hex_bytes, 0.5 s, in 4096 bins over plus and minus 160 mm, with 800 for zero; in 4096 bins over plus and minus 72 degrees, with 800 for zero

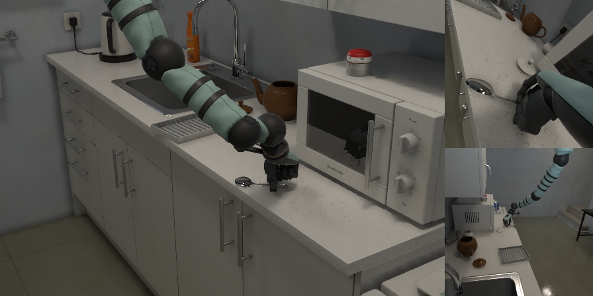R 122 690 1388, 0 100 0, 35 0 94, 0, tips 16 40 107, 21 52 108, 5 44 67, -11 40 59, -27 38 54. Base. Camera 686, -1 38 92, 100 2 0

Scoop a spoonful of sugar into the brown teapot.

80480174B800800800FFF7FE7FA80C80080080080080D7DE7FF8037E97FF8027F2800800800
